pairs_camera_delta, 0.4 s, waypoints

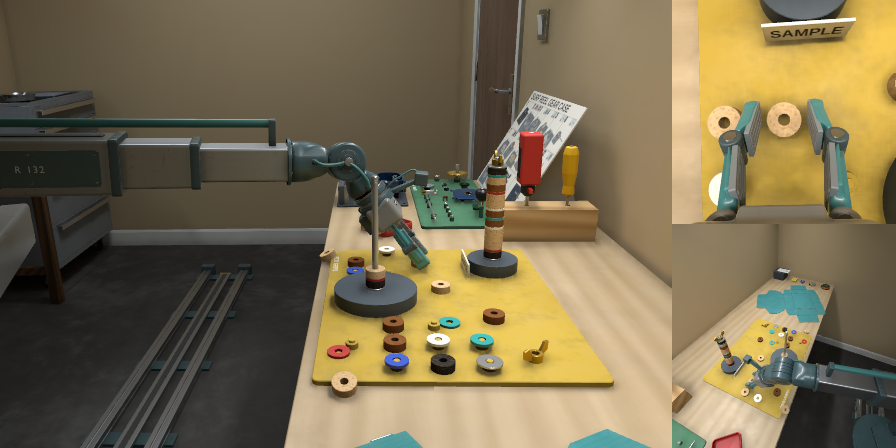R 157 59 1110, 62 76 20, -7 31 -95, 43. Base. Camera 424, -3 -95 -30

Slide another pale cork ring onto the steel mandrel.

position x=+0 y=+0 z=-1 grip=-19 | base forward=+0 left=+0 turn_left=+0.0
